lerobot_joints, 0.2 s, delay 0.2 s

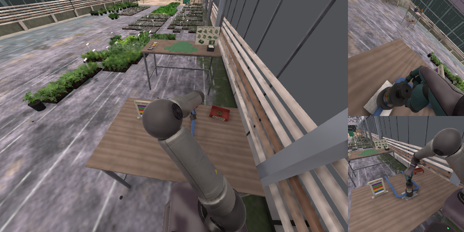R joints -55 45 -63 101 -103 -84 52, 460 193 190, -1 0 -100, -9 100 0, 17, tips -2 24 122, 19 67 125, 6 45 63, -10 43 56, -22 42 51. Torso joints 744. Base. Camera 17 161 777, 66 5 -75, 8 -100 0
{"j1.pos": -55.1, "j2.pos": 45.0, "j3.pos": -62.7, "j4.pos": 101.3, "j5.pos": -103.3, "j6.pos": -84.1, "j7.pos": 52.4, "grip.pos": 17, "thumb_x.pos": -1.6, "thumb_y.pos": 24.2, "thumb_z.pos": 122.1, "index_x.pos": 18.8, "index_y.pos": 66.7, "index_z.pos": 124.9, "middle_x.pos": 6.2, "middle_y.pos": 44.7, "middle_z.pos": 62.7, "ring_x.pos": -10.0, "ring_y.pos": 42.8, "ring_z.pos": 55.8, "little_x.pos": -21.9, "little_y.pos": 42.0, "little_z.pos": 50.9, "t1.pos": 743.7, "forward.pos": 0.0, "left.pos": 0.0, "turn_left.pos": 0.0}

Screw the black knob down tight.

{"j1.pos": -55.7, "j2.pos": 44.6, "j3.pos": -63.5, "j4.pos": 102.0, "j5.pos": -102.1, "j6.pos": -82.6, "j7.pos": 54.1, "grip.pos": 1, "thumb_x.pos": 19.1, "thumb_y.pos": 52.6, "thumb_z.pos": 114.4, "index_x.pos": 20.1, "index_y.pos": 41.0, "index_z.pos": 115.2, "middle_x.pos": 6.2, "middle_y.pos": 44.7, "middle_z.pos": 62.6, "ring_x.pos": -10.1, "ring_y.pos": 43.0, "ring_z.pos": 55.6, "little_x.pos": -21.4, "little_y.pos": 41.6, "little_z.pos": 51.1, "t1.pos": 743.8, "forward.pos": 0.2, "left.pos": 0.1, "turn_left.pos": 0.0}
